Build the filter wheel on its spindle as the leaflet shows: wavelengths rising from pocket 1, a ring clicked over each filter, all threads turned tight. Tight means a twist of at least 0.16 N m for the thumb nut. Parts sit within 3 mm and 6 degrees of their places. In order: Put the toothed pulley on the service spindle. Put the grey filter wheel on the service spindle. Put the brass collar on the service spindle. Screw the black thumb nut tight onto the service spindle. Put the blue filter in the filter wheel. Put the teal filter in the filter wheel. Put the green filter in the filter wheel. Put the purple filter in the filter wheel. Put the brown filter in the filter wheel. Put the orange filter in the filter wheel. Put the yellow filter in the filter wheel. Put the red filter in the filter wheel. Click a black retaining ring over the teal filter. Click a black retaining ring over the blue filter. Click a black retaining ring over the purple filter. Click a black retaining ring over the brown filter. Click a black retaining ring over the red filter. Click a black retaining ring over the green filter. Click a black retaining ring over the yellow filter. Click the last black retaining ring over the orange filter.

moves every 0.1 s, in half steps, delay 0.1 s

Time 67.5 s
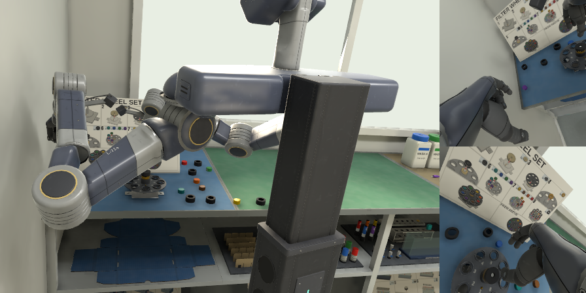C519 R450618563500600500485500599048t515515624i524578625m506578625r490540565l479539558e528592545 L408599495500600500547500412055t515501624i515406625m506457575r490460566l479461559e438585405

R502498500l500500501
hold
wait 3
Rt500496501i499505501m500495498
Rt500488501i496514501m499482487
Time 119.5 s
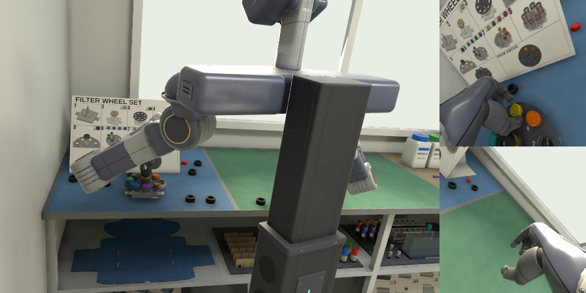C519 R582604597501600500452500588025t515519624i515575625m506544574r490540566l479539559e624611536 L447638567500600500560501420014t515474625i515436626m507455563r490458556l478458551e430601474

R392540534e459504542 L501494496t500508499i500490499m500500502r500501502l500501501
R387540536502496500500 L501478496t501510499i500490499m500499504r500503503l501503503
R387540536502496500500 L495462491t500505500m500500506r500501506l500502505
R389538536502496500500 L479462462500502500500t500500501i500497500m500500506r500501504e482484471
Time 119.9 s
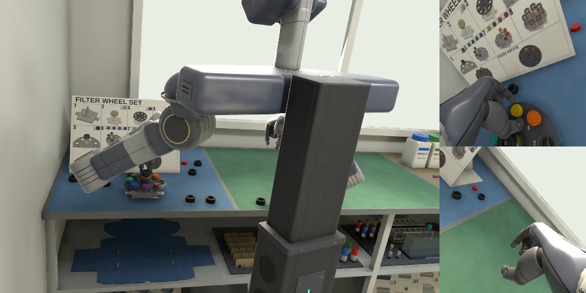C519 R558613605501600499449501586025t515519624i515575625m506544574r490540566l479539559e615611546 L447635566500600500560501420027t516482624i515426625m507454566r490460559l479461553e429600475

R389538536502496502500e437498541 L460470429500506500500m500501505r500500503l500500502e477492428
R387538536502496502500 L444484401498508500500m500501504r500500502l501500502e484504392
R386538533502496500500 L437496383496510499500t489512501m500501503r500500502e493508372
R386536531502496500500 L439496384500512500500t495509500m500501502r500500502e508506366
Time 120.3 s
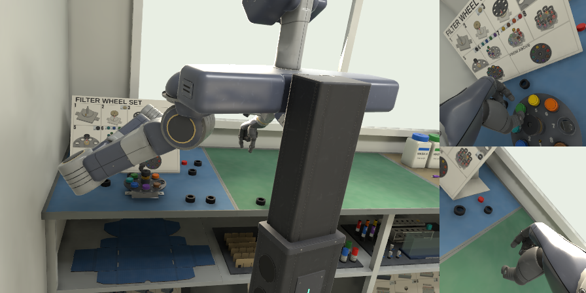C519 R533622614500600499446501584025t515519624i515575625m506544574r490540566l479539559e601609555 L438630551500600500557500418022t517477625i515425625m507456572r490460563l479461557e426600454

R389540536502496500500 L440492390500512500500t499502500r500500502l500500502e517498371
R390542542502496502500 L443482396500510500500r500500502e524488380
R390542542502496502500 L444470401498508500500l500500502e526478393
R391540540502496502500 L448456401498506500500r500500501e526470407
